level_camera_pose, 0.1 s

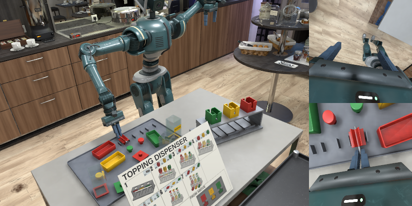R -237 801 1057, 24 92 -31, -77 -1 -64, 6. L 363 401 1768, 0 100 0, -64 0 -77, 110. Base. Camera 831, -3 50 86, 100 6 0
R441700514524592469423499436006 L591600692500600500436500423110 B500500500

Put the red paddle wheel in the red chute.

R444693514524592469421499438000
